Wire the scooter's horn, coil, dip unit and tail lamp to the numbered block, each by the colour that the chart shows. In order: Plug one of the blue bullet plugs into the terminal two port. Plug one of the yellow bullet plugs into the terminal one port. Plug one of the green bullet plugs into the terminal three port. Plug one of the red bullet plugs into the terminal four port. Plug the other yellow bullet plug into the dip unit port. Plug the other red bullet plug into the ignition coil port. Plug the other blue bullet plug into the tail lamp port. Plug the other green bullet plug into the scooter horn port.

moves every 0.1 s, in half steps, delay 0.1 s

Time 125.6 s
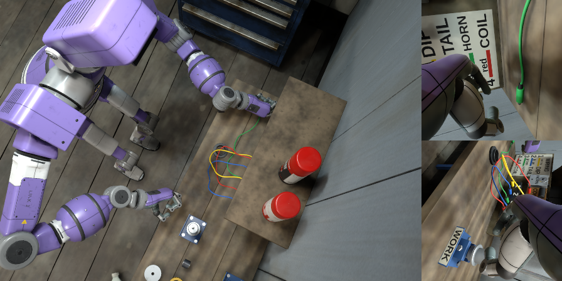C573 R475805274548564441571510569013t518527607i517567608m506544574r490540566e382731249 L567819385560552561428500570013t517473606i517433608m506457574r490460566e476782431

R457510489505510502500
R478506495
R493504499500502500500
hold
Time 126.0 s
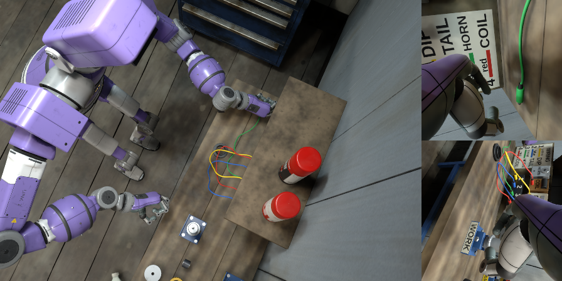C573 R467807272544567440575508565013t518527607i517567608m506544574r490540566e379728250 L567819385560551561428500570013t517473606i517433608m506457574r490460566e476782431

hold
L501522502
L500544500
L500550500
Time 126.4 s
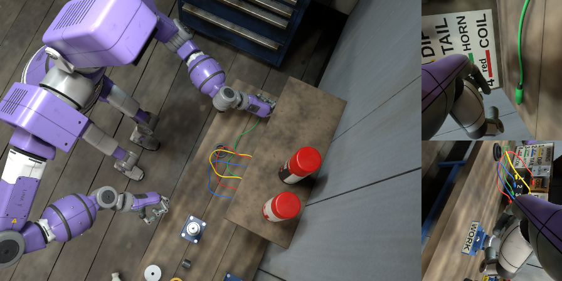C573 R467808272544567440576508565013t518527607i517567608m506544574r490540566e379728250 L567822385560551562428500570013t517473606i517433608m506457574r490460566e475783430

L500540500
L500534500
L498530501
L500516500
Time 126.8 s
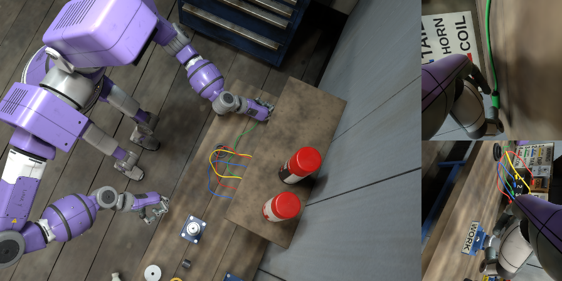C573 R467808272544567440576508565013t518527607i517567608m506544574r490540566e379728250 L567831385560551562428500570013t517473606i517433608m506457574r490460566e474784427

hold
Lt501500501
R502500499 Lt501498501i500502501
Lt501496501i500505501
hold
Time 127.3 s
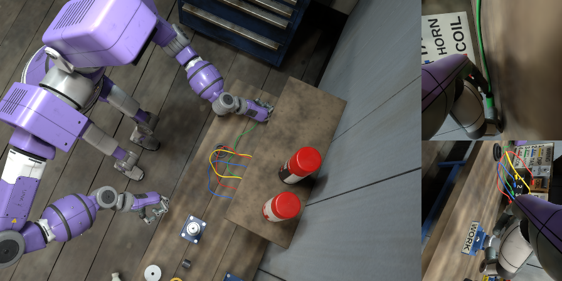C573 R467808272544567440576508565013t518527607i517567608m506544574r490540566e379728250 L567831385560551561428500570012t516472606i517434608m506457574r490460566e474784427

L499506503500498500500t501496500i501506500
Li501506499
Li501506499
Lt501498500i501506499
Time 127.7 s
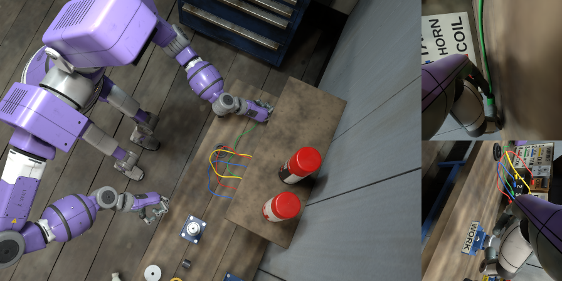C573 R467808272544567440576508565013t518527607i517567608m506544574r490540566e379728250 L567831385560551561428501569006t517468606i518438608m506457574r490460566e474784427

Lt501498500i501506499
Lt501497500i501506500
Lt501497500i501506500
Lt501498499i501504498
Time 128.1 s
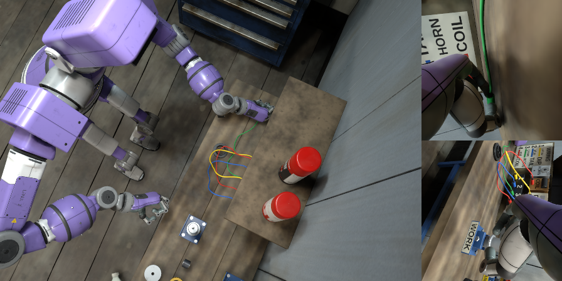C573 R467808272544567440576508565013t518527607i517567608m506544574r490540566e379728250 L567831385560551561428501569003t517466607i518441609m506457574r490460566e474784427

Lt502489493i503512492m500500498r500500498
Lt503481488i504519486m500500497r500500497
Lt503479486i504521485m500500497
Li502522485m500500497r500500497
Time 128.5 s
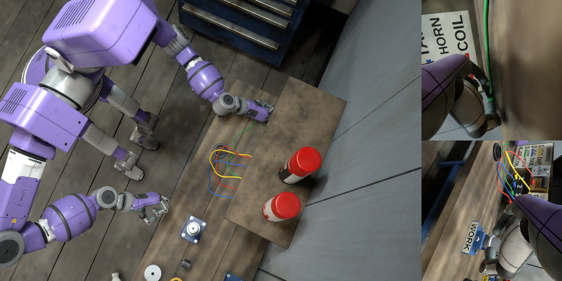C573 R467808272544567440576508565013t518527607i517567608m506544574r490540566e379728250 L567831385560551561428501569000t517465606i520442608m506457572r490460564e474784427

Lt503479486m500500497r500500497
Li505522485m500500497
Lm500500497r500500497
hold
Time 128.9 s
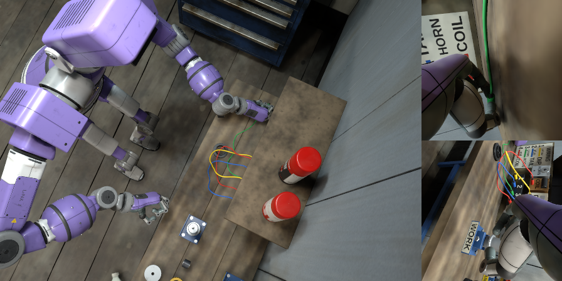C573 R467808272544567440576508565013t518527607i517567608m506544574r490540566e379728250 L567831385560551561428501569000t517465606i518442608m506456568r490460560e474784427

Lm500500497r500499497
hold
L499504503m500500497
L497486497t504478485m500499498r500499499
